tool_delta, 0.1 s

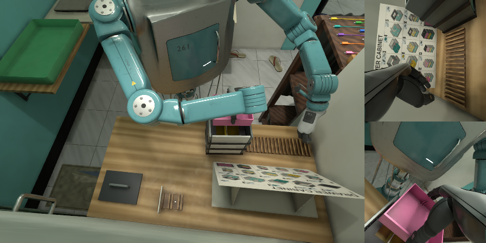R 151 615 393, 1 100 -1, 4 1 100, 96, tips 15 -15 122, 22 109 122, 4 108 125. L 467 726 322, 50 86 -10, 57 -24 78, 17, tips 15 -31 125, 21 -62 126, 4 -62 125. Base. Camera 878, -5 88 48, 100 6 0

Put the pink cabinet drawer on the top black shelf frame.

R503500509501495500498t500518504i499487504m500490502 L500500500500500500501t500500500i500500499m500500500 B500500500
